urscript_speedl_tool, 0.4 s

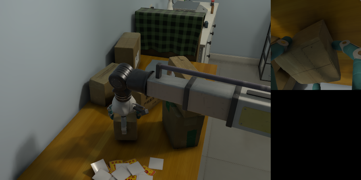R -45 637 798, 0 97 24, -87 12 -48, 91, tips 0 -61 147, 38 22 146, -48 30 147. Camera 724, 0 52 85, 100 1 0

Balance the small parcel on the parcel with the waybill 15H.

speedl(in_tool([-0.020, -0.012, -0.102, 0.00, 0.00, 0.00]), a=5)
rq_move(118)
set_thumb([0.000, 0.000, 0.000])
set_index([0.000, 0.000, 0.000])
set_middle([-0.001, -0.003, 0.000])
